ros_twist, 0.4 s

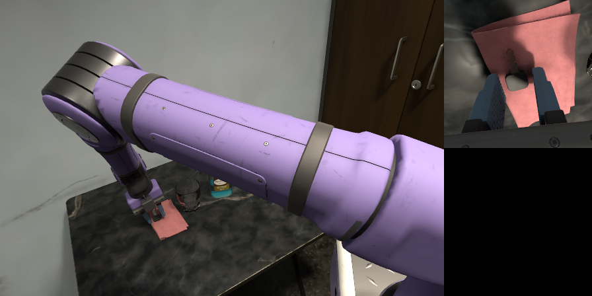R 838 -403 25, -13 -10 -99, -73 -67 16, 33. Camera 427 132 643, 26 -80 -54, -96 -26 -8

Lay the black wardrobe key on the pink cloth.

twist: {linear: {x: 0.000, y: 0.001, z: 0.142}, angular: {x: 0.00, y: 0.00, z: 0.00}}
gripper: {position: 0.040}
